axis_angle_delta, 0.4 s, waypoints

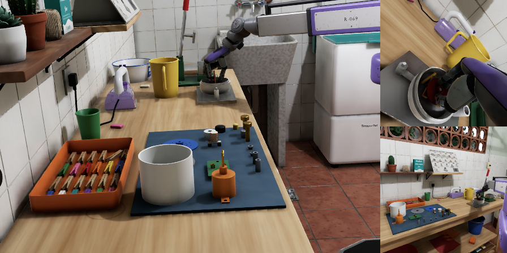R 337 -701 73, -2 -6 -100, 86 -50 2, 19, tips 14 29 122, 23 63 123, 6 63 123, -7 28 65, -17 31 57. Base. Camera 1371 894 513, -47 -82 -32, -86 51 -6

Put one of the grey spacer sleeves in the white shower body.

gripper: 2.9; thumb: 0.1 -0.3 0.0; index: 0.0 0.6 0.0; middle: 0.0 0.6 0.0; ring: -0.1 0.1 0.8; little: 0.0 0.0 1.0
base: 0.0 0.0 0.0
